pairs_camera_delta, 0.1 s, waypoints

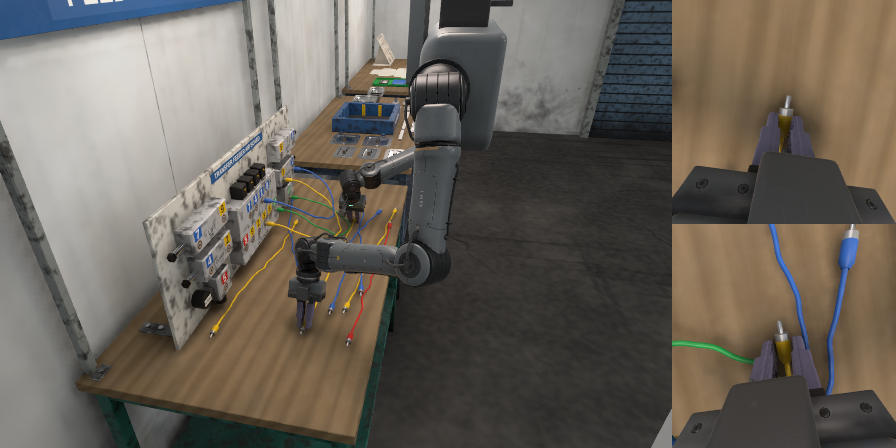R 73 -21 1761, 11 62 77, 97 12 -23, 21. L -87 275 1248, -8 99 15, -96 -12 24, 14. Base. Camera 871, -2 -87 -49

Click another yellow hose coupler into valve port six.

R: position x=-1 y=+1 z=-1 rotation rx=-0.1 ry=-0.1 rz=+0.1 | L: position x=+0 y=+0 z=+0 rotation rx=+0.1 ry=+0.5 rz=+0.3 grip=-14 | base forward=+0 left=+0 turn_left=+0.0
